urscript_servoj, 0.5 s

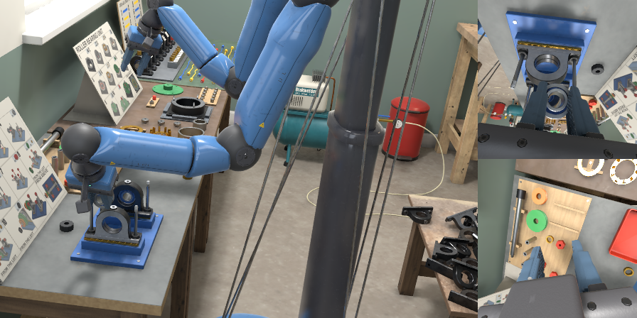R joints 25 6 126 0 -111 50, 459 -392 279, 34 -15 -93, -92 -28 -29, 40. L joints 13 14 87 33 -112 -108, 489 198 153, -10 -54 -84, 97 -23 4, 28. Torso joints 781. Base. Camera 354 1441 832, -12 -90 -41, -99 9 9
servoj([0.4376, 0.1072, 2.1988, 0.0051, -1.9286, 0.8756]) # right
rq_move(145) # right
servoj([0.2331, 0.2443, 1.5217, 0.5735, -1.9561, -1.8817]) # left
rq_move(178) # left
set_torso([0.781])
set_base([0.000, 0.000, 0.0000])

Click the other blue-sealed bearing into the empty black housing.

servoj([0.4395, 0.1056, 2.2007, 0.0055, -1.9281, 0.8743]) # right
servoj([0.3954, 0.3379, 1.0148, 0.7257, -1.8299, -2.1157]) # left
rq_move(255) # left
set_base([0.000, 0.000, -0.0003])
